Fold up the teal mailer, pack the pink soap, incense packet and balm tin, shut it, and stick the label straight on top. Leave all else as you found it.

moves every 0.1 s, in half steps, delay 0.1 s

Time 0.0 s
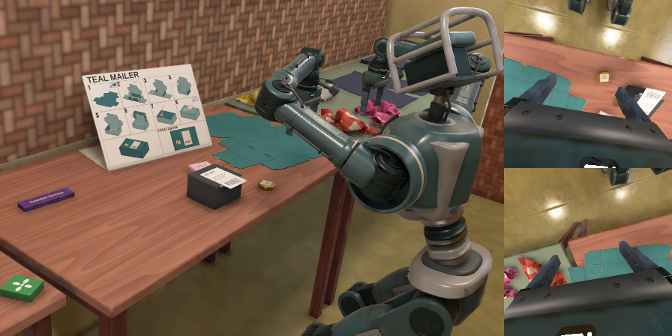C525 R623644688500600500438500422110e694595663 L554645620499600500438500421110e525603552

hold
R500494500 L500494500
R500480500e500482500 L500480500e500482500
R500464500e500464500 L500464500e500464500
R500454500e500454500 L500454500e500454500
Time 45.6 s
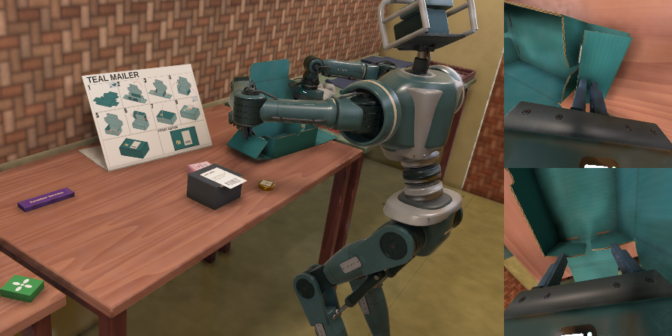C525 R574675726500600498428501570082e647625740 L518674677516590539431539439013e511620581

L509476518519494519500
R506544500496500492491 L528494535517494521521
L534512543515494523500e499496526
L530522539513494521500
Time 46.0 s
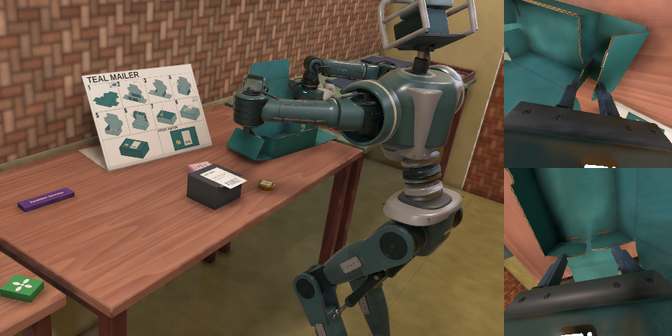C525 R574675726501600498428502569078e647625740 L520668681502585553428538441040e511619577

L519518523509496514500
hold
hold
hold
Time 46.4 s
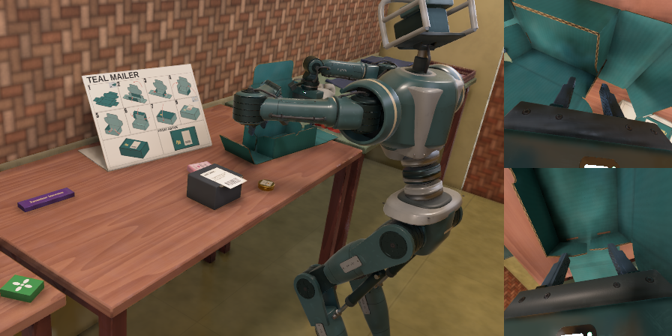C525 R574676726501600498428502569072e647624740 L525671686491581558426534442046e511619582

hold
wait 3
L496506504
hold
hold
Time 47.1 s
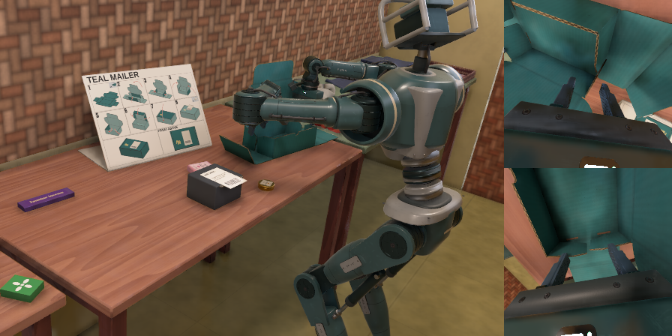C525 R574676726500600498428502569072e647624740 L525671686491581558426534441046e511619581

hold
L477486485488500497500
L456470464474500493460
L433466441461502490460
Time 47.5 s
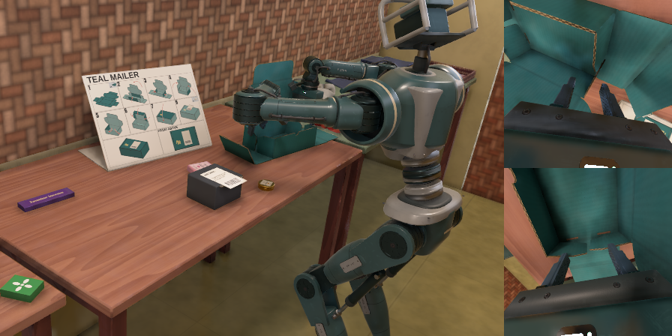C525 R574676726500600498428502569072e647624740 L523670684492583555427533440046e511618581

L418472424453504484460
L412488418457504478463
L414510420465504476500
L425546429477504475500
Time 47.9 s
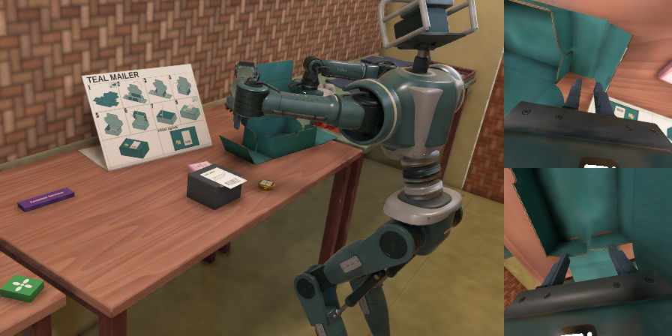C525 R574676726500600498428502569072e647624740 L507664669503596529428522434019e511613578

R506538498496502492500 L439574445489504474500
R508538498496502490500 L473588475505502474500
R508536498 L502580506519500473500
R508536498494500490500 L523544527521500477500
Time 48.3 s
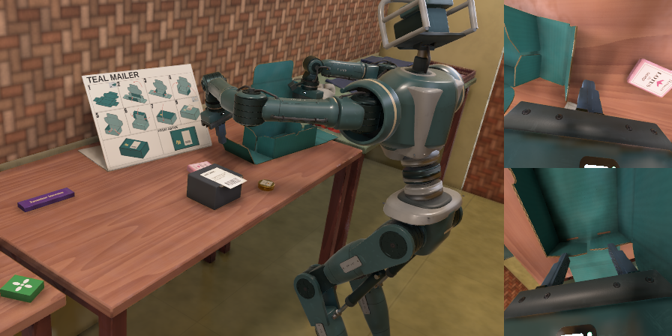C525 R574676725501600498428502570072e646624740 L496677657522595522431531434000e512619576

R510536496494500490515 L534508537515500483500e500506504
L538488542508500492500e499494512
L538486542
L538490542498500504500
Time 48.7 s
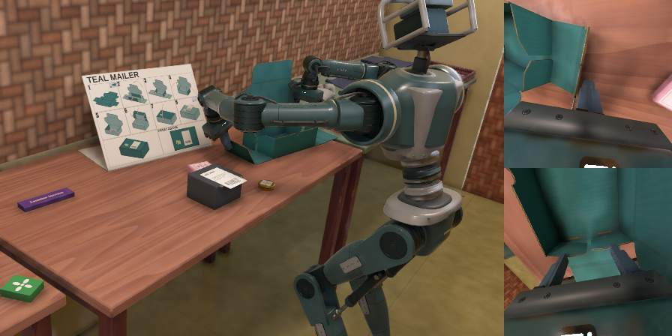C525 R574675725502600497428503570082e646625740 L502681664534588532436547439000e512622577

L540494542494500506500
L538510540490500508500
L532528535487500513500
L504540510485500517500
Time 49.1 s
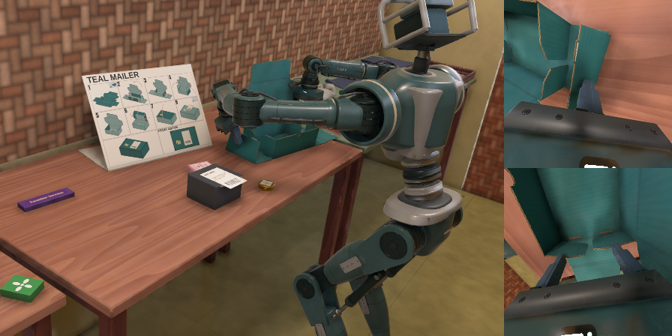C525 R574675725502600496428504570086e646624740 L511679672530591529434542437000e511621584

L479544483481500519500
L469546471479500519500
L473544477479500519500
L486534491485500515500
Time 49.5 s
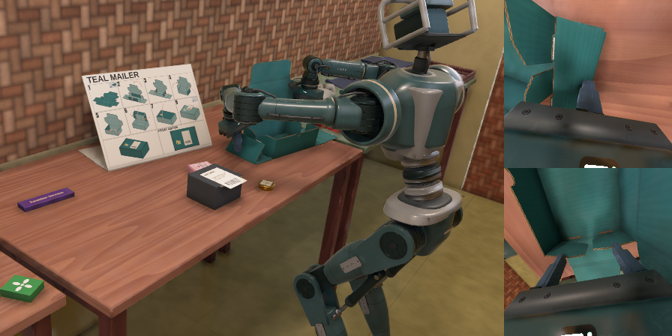C525 R574675725503600496428504570086e646624740 L509687670517597517430525433000e511621588

L500524504488500511500
L511510514492500506500
L515504517498502500500
L515492519506502492500
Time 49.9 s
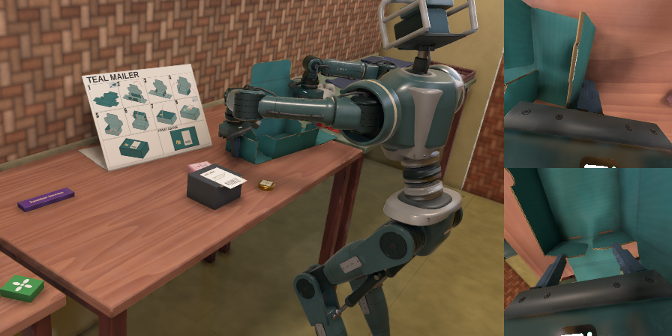C525 R574675725503600496428505570086e646624739 L508691669508599508429511430000e511620592

L517476521513500485500
L521462525521500485500
L525456529525502485500
L532458535525502487500
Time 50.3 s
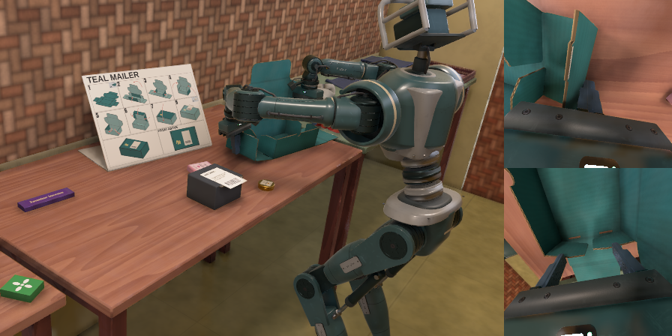C525 R574675725503600497428505570086e646624740 L508687669513598514430519431000e511620589

L536466538524500489500e499496486
R504542500 L529484533516500491500e500498496
L519502523508502494500e500502502
hold
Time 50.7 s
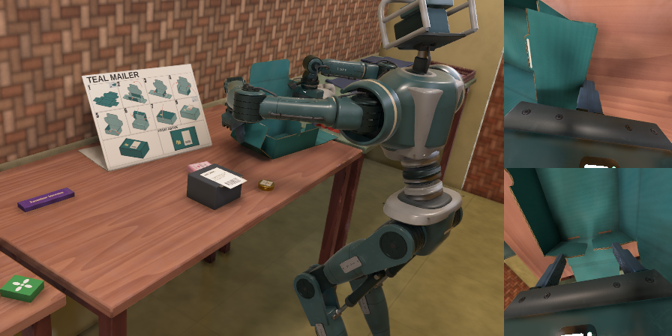C525 R574675725502600497428503570087e646624740 L512678673517595527432531434000e511618584

hold
L521504525510502498500
L529492533516500499510
R506542500 L532492535520500501507
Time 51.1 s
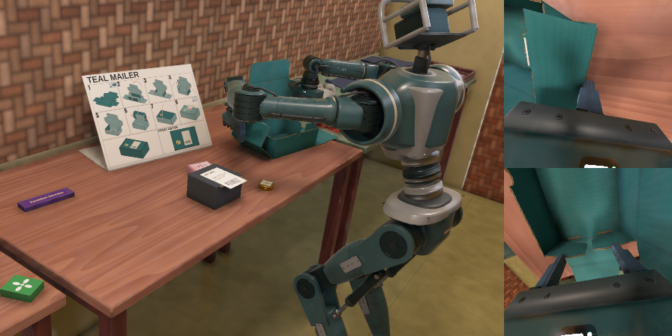C525 R574675725502600497428503570086e646624740 L513676674518594530432534435000e511618584

R504542502498500494500 L523496529520500505516
R504544502 L507478516521498511500
R504544504498500496500 L496462506521496515522
R502544500498500496500 L507472518519494519500
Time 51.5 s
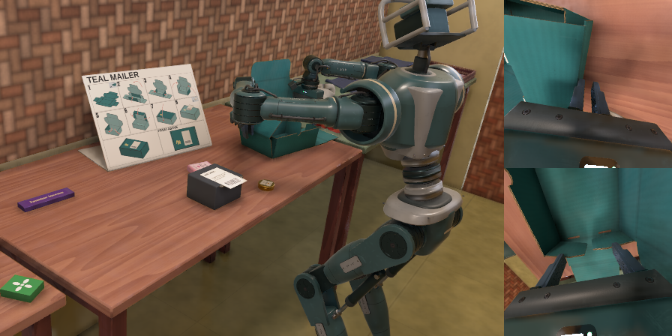C525 R574675726502600498429503570086e647624740 L518673678513589543431539440016e511618580

R498546498498500496487 L524492535517494521522
L534510541517494521500
L536524538513494521520
L548538546497494526500
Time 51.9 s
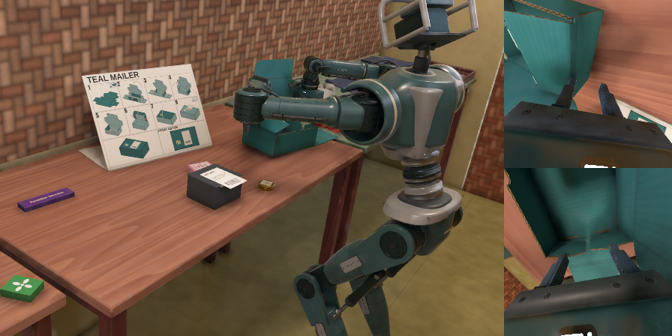C525 R574676726501600499429501570074e647624740 L520669682496584554428535441044e511617578

L554548550479494529500e501496612
L546550538471492531500
R501540488 L525574515465490532490
R496506506498500500500 L496506508498500500500 B500500500
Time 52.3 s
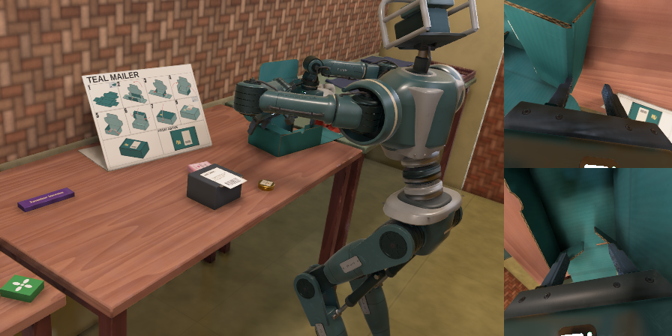C525 R574676727501600500430501571073e646624740 L525671686472584547428514432055e511615593

hold
L490510502502502492510
hold
L504512504496502500500
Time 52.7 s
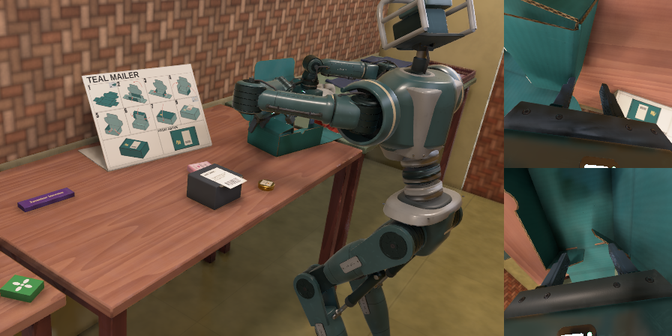C525 R573675728500600501430500572073e647624740 L524671687472583548428515432050e511615592

hold
hold
hold
R502510500496500496500
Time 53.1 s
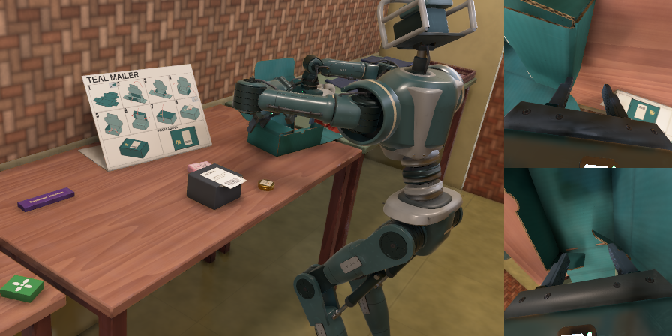C525 R573675728500600501430500571073e647624740 L524670687472584547428514432054e511615592

R504508500483500485500
R508506502471502475500
R520512505475502479500
R533518513487498489500
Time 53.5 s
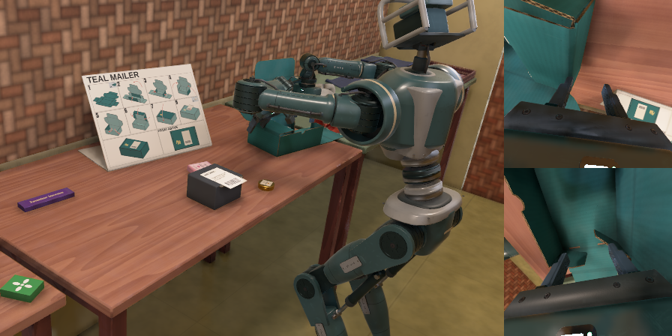C525 R573674728508599491431512572073e644624739 L524670687472583547428514432054e511615592

R537524516498498496500
R533530517504500500500
R523538513510502506500
R514546507514504507500 L504512502496502498500
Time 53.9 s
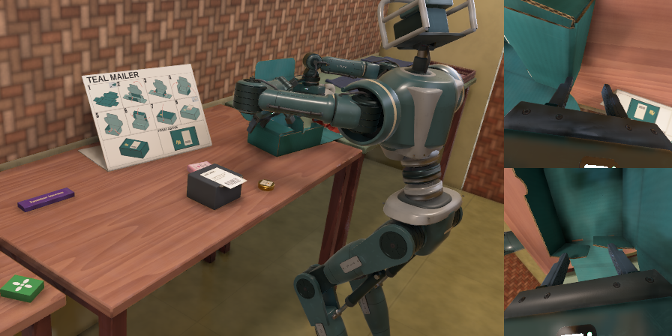C525 R579674730507599490430512570072e649624740 L524670687472583548428514432054e511615592

R510548504508504504500 L504506504498510492500
R508548506500504496500 L504500506499520484500
L513498513505518482500
R508548502 L525504521509512482503
